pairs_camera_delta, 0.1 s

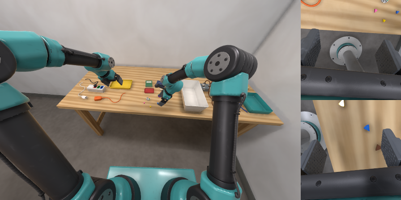R 85 -3 827, -48 54 69, 13 -73 67, 94. L -248 -120 693, 25 39 89, 97 -5 -25, 94. Camera 700, 0 -68 -74

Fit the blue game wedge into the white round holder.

R: position x=-1 y=+0 z=+1 rotation rx=-0.1 ry=+0.0 rz=-0.7 | L: position x=+0 y=+0 z=+0
